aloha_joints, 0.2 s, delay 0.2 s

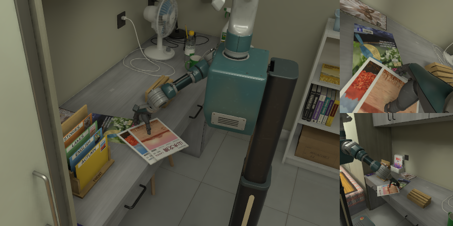R joints 24 58 -64 107 16 -69 98, 436 -268 781, -7 9 -99, 80 -59 -11, 88, tips 15 -5 124, 24 98 125, 6 99 125, -10 40 66, -22 39 60. Torso joints 786. Base. Camera -4 965 1808, 20 -79 -58, -96 -28 6
[0.427, 1.008, -1.118, 1.861, 0.280, -1.201, 1.703, 0.92, 0.015, -0.005, 0.124, 0.024, 0.098, 0.125, 0.006, 0.099, 0.125, -0.010, 0.040, 0.066, -0.022, 0.039, 0.060, 0.786, 0.000, 0.000, 0.000]

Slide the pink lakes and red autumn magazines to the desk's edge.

[0.397, 1.005, -1.124, 1.909, 0.243, -1.236, 1.741, 0.92, 0.015, -0.005, 0.124, 0.024, 0.098, 0.125, 0.006, 0.099, 0.125, -0.010, 0.041, 0.066, -0.021, 0.039, 0.059, 0.786, 0.000, 0.000, 0.000]
